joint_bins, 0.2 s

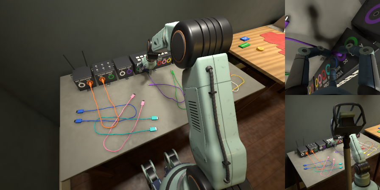R joints 11 30 85 11 31 -18, 626 -104 47, 40 0 -92, 92 0 40, 24, tips 0 -12 128, 21 12 133, -20 13 133. Torso joints 166. Base. Camera 48 180 589, 56 -25 -79, -41 -91 0

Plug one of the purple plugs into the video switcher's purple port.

128 123 134 129 127 127 53 128 123 129 126 126 128 130 126 128 128 128 128 128
